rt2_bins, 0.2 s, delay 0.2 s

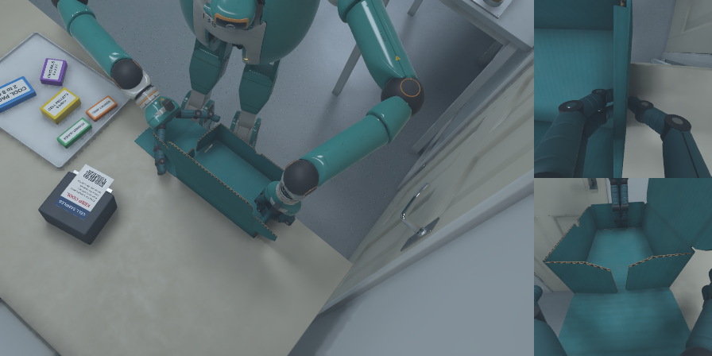R 451 46 892, 29 87 -39, 95 -32 1, 126, tips 0 -102 126, 12 102 129, -12 101 129. L 530 286 881, -2 -9 -100, 30 95 -10, 5, tips 0 13 145, 12 -9 145, -12 -9 145. Base. Camera 992 248 1963, -45 0 -89, -34 93 17

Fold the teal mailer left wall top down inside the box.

0 130 133 128 128 128 128 0 128 128 128 128 128 128 128 128 128 128 128 128 128 128 128 255 128 128 128 128 128 128 128 128 128 128 128 128
